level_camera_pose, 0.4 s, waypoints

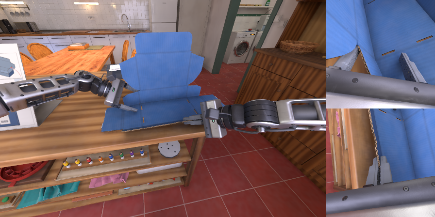R 90 299 312, -68 56 48, -16 -75 64, 3. L -121 296 438, 82 54 19, -14 51 -85, 82. Base. Head 0 38. Camera 334, 0 61 79, 100 0 0
R522575328432556548484425564003 L470574360582554519486551415082 B500500500 E500500

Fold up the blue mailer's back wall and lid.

R522575328432557547483426564000 L471576356581556519470567432064
